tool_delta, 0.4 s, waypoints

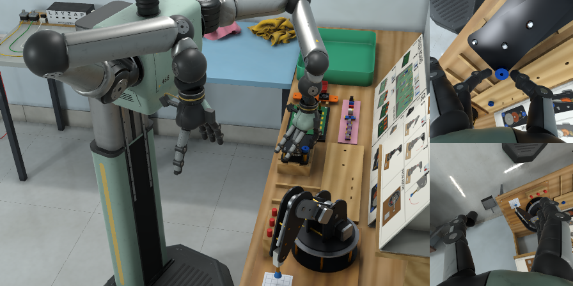R -81 896 1242, 0 100 -1, 54 0 84, 126, tips 0 -75 145, 23 74 147, 0 74 147, -23 74 147. L 255 1258 1750, -3 100 -4, 84 4 55, 33, tips 0 26 145, 23 -103 129, 0 -25 146, -23 -99 133. Camera 1353, -2 57 82, 100 4 0

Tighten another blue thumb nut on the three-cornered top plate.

R500500500i500500500m500500500 L501500500500500500485t500492500i500500500m500507500r500496496
